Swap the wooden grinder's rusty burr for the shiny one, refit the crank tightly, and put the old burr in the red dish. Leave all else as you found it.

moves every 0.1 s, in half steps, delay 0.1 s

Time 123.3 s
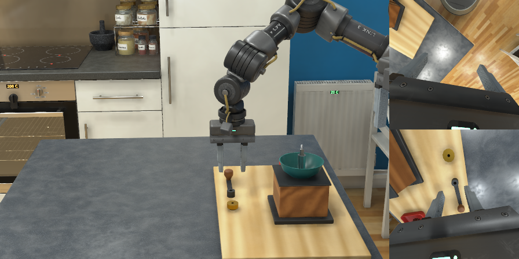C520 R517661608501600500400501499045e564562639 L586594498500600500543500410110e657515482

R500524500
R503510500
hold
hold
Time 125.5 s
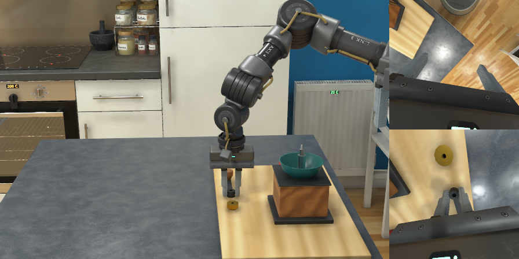C520 R517675608500600500400500499021e560569638 L586594498500600500543500410110e657515482

R509426496
R520404490e530448513
R534388482
R548390477
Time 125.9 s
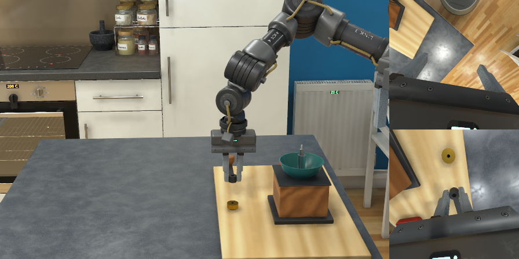C520 R519661607500600500400500499021e564561640 L586594498500600500543500410110e657515482

R560398467
R574406459
R586418455
R592428453
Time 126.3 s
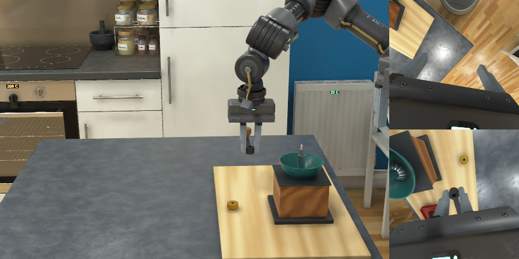C520 R533638599499600500400499499021e576546643 L586594498500600500543500410110e657515482

R597438449e535462503
R597450449
R580480457
R560508467499500498500
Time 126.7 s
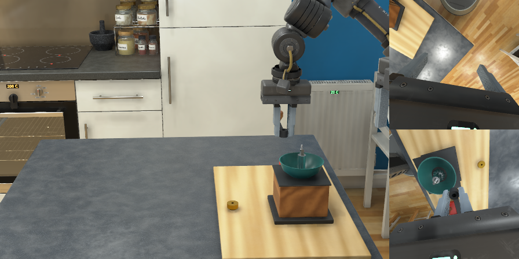C520 R550627591499600500400499499021e581540643 L586594498500600500543500410110e657515482

R534522482
R512522493
hold
R500504500
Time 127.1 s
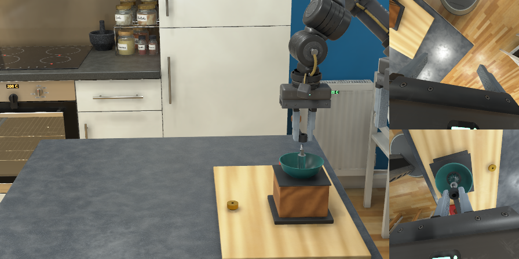C520 R558630586500600500400500499021e581539642 L586594498500600500543500410110e657515482

hold
hold
hold
hold
